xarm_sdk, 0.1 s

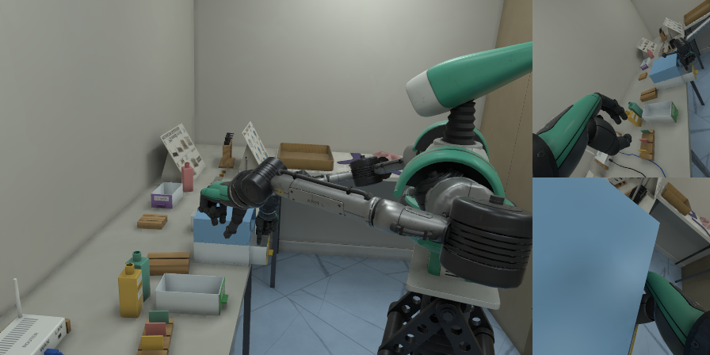R 596 -256 52, 4 18 -98, 32 -94 -16, 4, tips 15 38 125, 23 56 126, 5 57 125, -10 43 56, -22 42 51. L 427 338 369, 30 -18 -94, -78 53 -35, 26, tips 15 -26 124, 24 -67 125, 6 -67 125, -10 -40 66, -21 -39 59. Base. Camera 43 1054 719, 36 -89 -29, -92 -39 4
right.set_servo_cartesian([596.3, -256.3, 52.0, -171.0, -5.6, 17.7])
right.set_gripper_position(33)
right.move_thumb(14.7, 37.6, 125.0)
right.move_index(23.4, 56.2, 125.8)
right.move_middle(5.2, 56.5, 124.8)
right.move_ring(-9.9, 42.8, 56.0)
right.move_little(-21.9, 41.8, 51.0)
left.set_servo_cartesian([426.5, 338.1, 368.9, -159.6, 0.8, -123.9])
left.set_gripper_position(229)
left.move_thumb(14.9, -26.5, 124.4)
left.move_index(24.1, -67.4, 125.4)
left.move_middle(6.2, -67.3, 125.4)
left.move_ring(-9.6, -39.8, 65.9)
left.move_little(-21.4, -39.0, 59.5)
base.move(0.0, 0.0, 0.0)

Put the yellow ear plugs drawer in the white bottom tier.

right.set_servo_cartesian([596.2, -256.5, 51.8, -171.0, -5.6, 17.7])
right.set_gripper_position(161)
right.move_thumb(14.7, 29.6, 124.0)
right.move_index(23.4, 63.7, 124.8)
right.move_middle(5.2, 64.0, 124.8)
right.move_ring(-9.9, 41.3, 60.0)
right.move_little(-20.9, 39.3, 53.5)
left.set_servo_cartesian([426.5, 338.0, 368.8, -159.6, 0.8, -123.9])
left.move_thumb(14.7, -26.1, 124.4)
left.move_index(23.7, -67.7, 125.9)
left.move_middle(5.7, -67.2, 125.9)
left.move_ring(-9.7, -39.8, 65.8)
left.move_little(-21.6, -39.4, 58.8)
base.move(0.0, 0.1, 0.0)
